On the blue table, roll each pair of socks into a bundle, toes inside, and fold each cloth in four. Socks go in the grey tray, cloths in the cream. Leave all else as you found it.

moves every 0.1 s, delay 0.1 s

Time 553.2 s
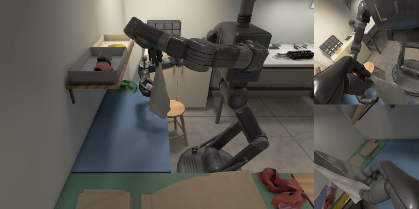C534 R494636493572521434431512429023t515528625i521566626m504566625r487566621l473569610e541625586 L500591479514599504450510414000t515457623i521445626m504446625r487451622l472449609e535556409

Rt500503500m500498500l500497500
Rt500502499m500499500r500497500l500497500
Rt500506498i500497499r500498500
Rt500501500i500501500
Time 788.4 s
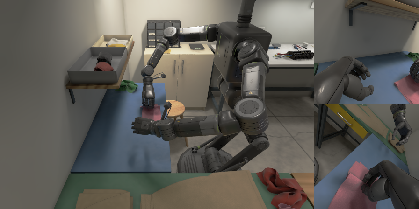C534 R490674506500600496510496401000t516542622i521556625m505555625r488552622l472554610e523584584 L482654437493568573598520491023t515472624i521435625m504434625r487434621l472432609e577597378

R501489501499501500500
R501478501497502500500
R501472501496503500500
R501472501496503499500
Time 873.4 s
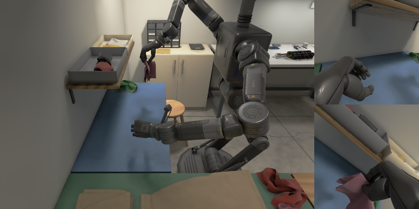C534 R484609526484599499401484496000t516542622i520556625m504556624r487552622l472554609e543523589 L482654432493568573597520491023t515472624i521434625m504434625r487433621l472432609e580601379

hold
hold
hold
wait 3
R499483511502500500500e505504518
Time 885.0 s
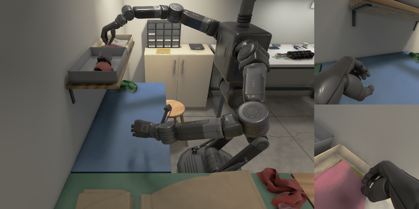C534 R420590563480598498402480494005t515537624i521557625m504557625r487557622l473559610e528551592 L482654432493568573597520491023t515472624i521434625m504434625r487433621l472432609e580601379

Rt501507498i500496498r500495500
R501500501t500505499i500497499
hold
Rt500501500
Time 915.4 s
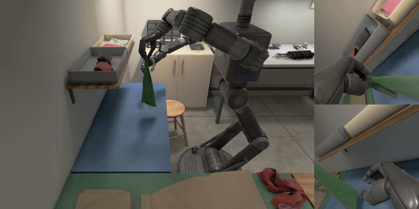C534 R486626542505536407400500494022t515528624i521565625m504566625r487566622l472568609e568598635 L486588491492595470599510505000t515457623i521443625m505446625r487449621l472447609e533537430

hold
hold
hold
hold
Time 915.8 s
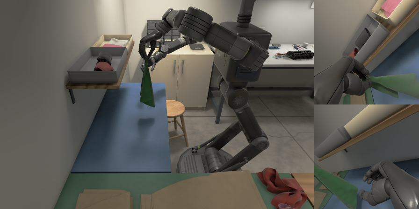C534 R486626542505536407400500494022t515528624i521565625m504566625r487566622l472568609e568598635 L486588491492595470599510505000t515457623i521443625m505446625r487449621l472447609e533537430

hold
hold
hold
hold
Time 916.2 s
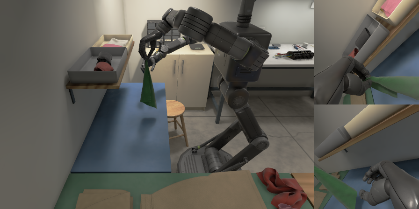C534 R486626542505536407400500494022t515528624i521565625m504566625r487566622l472568609e568598635 L486588491492595470599510505000t515457623i521443625m505446625r487449621l472447609e533537430

hold
hold
hold
hold
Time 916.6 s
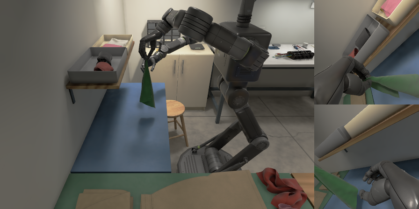C534 R486626542505536407400500494022t515528624i521565625m504566625r487566622l472568609e568598635 L486588491492595470599510505000t515457623i521443625m505446625r487449621l472447609e533537430

hold
hold
hold
hold
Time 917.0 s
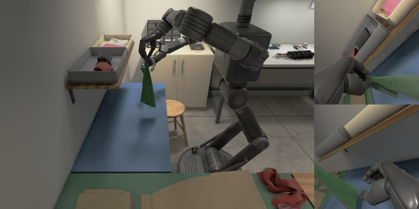C534 R486626542505536407400500494022t515528624i521565625m504566625r487566622l472568609e568598635 L486588491492595470599510505000t515457623i521443625m505446625r487449621l472447609e533537430

hold
hold
hold
hold
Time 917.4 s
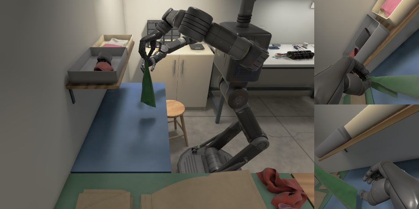C534 R486626542505536407400500494022t515528624i521565625m504566625r487566622l472568609e568598635 L486588491492595470599510505000t515457623i521443625m505446625r487449621l472447609e533537430

hold
hold
hold
hold
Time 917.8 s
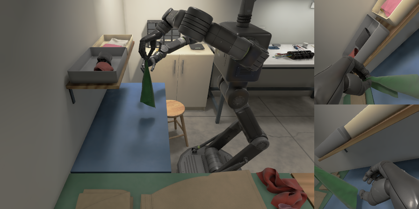C534 R486626542505536407400500494022t515528624i521565625m504566625r487566622l472568609e568598635 L486588491492595470599510505000t515457623i521443625m505446625r487449621l472447609e533537430

hold
hold
hold
hold
R503498495505501500500 L500499500501494499500
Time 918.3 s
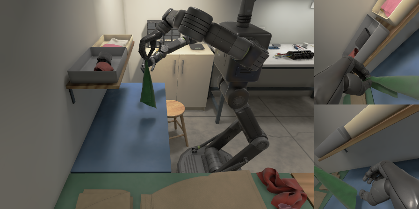C534 R486626542505536407400500494022t515528624i521565625m504566625r487566622l472568609e568598635 L486588491492595470599510505000t515457623i521443625m505446625r487449621l472447609e533537430

R505498492509503500500 L498499501502488498500
R505497493508503500500e487461503 L497499501502489497500
R506497495506501500500e491470501 L498499500501491498500
R507498494505500499500e498490501 L500499500500492499500
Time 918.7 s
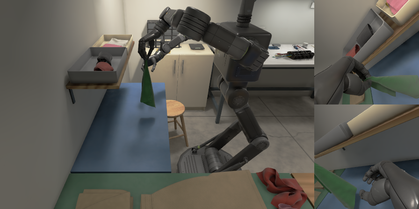C534 R487626540502544410400500497022t515528624i521565625m504566625r487566622l472568609e564587636 L485588492498596471598507518000t515457623i521443625m505446625r487449621l472447609e532537434

R506498495505502500500e504510500 L500498501501492499500
R505499495507503500500 L498499501501490498500
R505498494510504500500 L497499501501487497500
R505497492511504500500 L497499501502486497500
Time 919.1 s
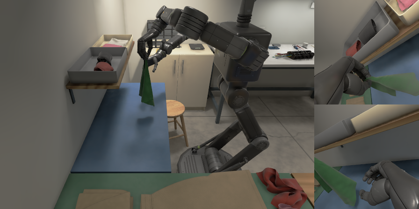C534 R489626538501552414400501499022t515528624i521565625m504566625r487566622l472568609e565587636 L484588493505596472595504531000t515457623i521443625m505446625r487449621l472447609e531537438

R506497491510504500500 L497499501502486497500e500496516
R506497490510503500500 L497499500502486497500e502491518
R507498491510503500500 L498499500501486498500
R507498492510503500500 L498499501501486498500e501496517
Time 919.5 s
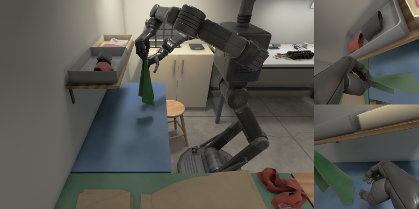C534 R491626536496564423400501505022t515528624i521565625m504566625r487566622l472568609e563590635 L483588494515596477586499550000t515457623i521443625m505446625r487449621l472447609e530536445

R506499492508503500500 L497499501502486497500e502495518
R506501491502502500500 L497498501503486498500
R506506491496502501500 L498499500503486499500
R506508491493502501500 L499499499503486499500e500500511
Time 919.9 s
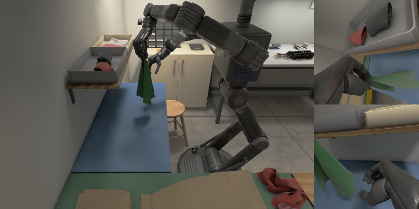C534 R493627533493571430400500510022t515528624i521565625m504566625r487566622l472568609e560592633 L482588495523596484574494567000t515457623i521443625m505446625r487449621l472447609e530535452

R507508491492501501500 L499499499503486499500e502496512
R507507491492501501500 L499498500503485499500
R507507492492501501500 L499499500503485499500
R506508491492501501500 L499500499504486499500
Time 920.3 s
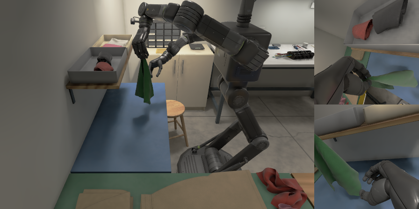C534 R495630529491563423401500512022t515528624i521565625m504566625r487566622l472568609e562598632 L481588496527596493557490581000t515457623i521443625m505446625r487449621l472447609e530535456

R506508491492502501500 L499499499504486499500
R506508491493502501500 L499499499503486499500
R506508491493502502500 L499499500503486499500t501490497
R506508491492502502500 L499499500503486499500
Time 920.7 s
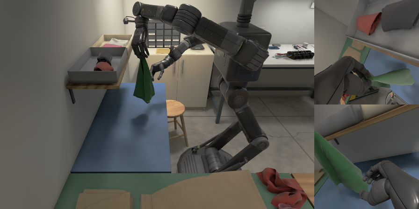C534 R497634525488554416401500514022t515528624i521565625m504566625r487566622l472568609e565605631 L480588496529596505538484591000t515457623i521443625m505446625r487449621l472447609e529538458

R506507492493501501500 L500499499503487499500i500508498e499503507
R504504496496501500500 L500499499502492500500t501490496r500501500l500501500
Li499509497m500504499
L501499499500500500500
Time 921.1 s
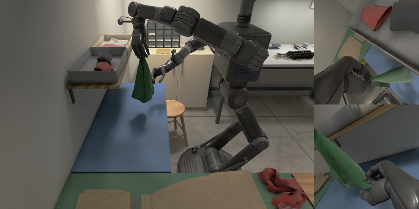C534 R499636523485545412401500516022t515528624i521565625m504566625r487566622l472568609e569613629 L479588497528595513521480596000t515456623i522444626m504446625r487449621l472447609e529540461

Lr500501500l500501500
hold
hold
hold
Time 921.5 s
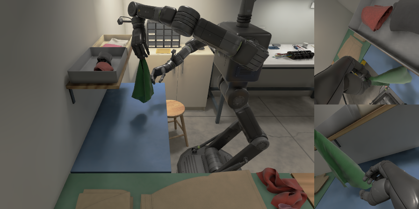C534 R499636523485545412401500516022t515528624i521565625m504566625r487566622l472568609e569613629 L479588497528595513521480596000t515456623i521444625m504447625r487450621l472448609e529540461

L502499498
L502499497
hold
hold
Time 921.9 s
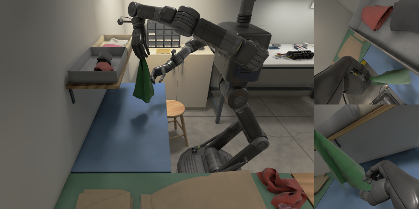C534 R499636523485545412401500516022t515528624i521565625m504566625r487566622l472568609e569613629 L479588497528595513521480596000t515456623i521444625m504447625r487450621l472449609e529540460

L502499499
hold
hold
hold
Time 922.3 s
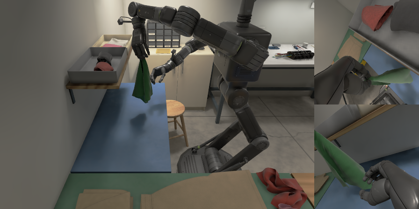C534 R499636523485545412401500516022t515528624i521565625m504566625r487566622l472568609e569613629 L479588497528595513521480596000t515456623i521444625m504447625r487450621l472449609e529540460

hold
hold
hold
hold
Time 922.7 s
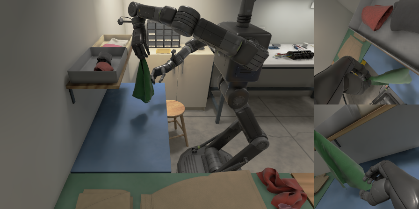C534 R499636523485545412401500516022t515528624i521565625m504566625r487566622l472568609e569613629 L479588497528595513521480596000t515456623i521444625m504447625r487450621l472449609e529540460

hold
hold
hold
hold
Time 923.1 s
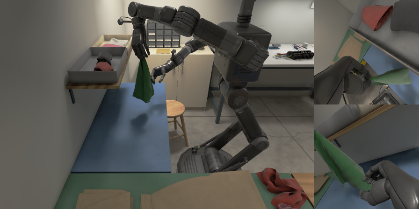C534 R499636523485545412401500516022t515528624i521565625m504566625r487566622l472568609e569613629 L479588496528595513521480596000t515456623i521444625m504447625r487450621l472449609e529540460

hold
hold
hold
hold
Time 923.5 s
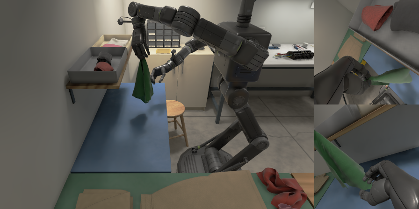C534 R499636523485545412401500516022t515528624i521565625m504566625r487566622l472568609e569613629 L479588496528595513521480596000t515456623i521444625m504447625r487450621l472449609e529540460

hold
hold
hold
hold
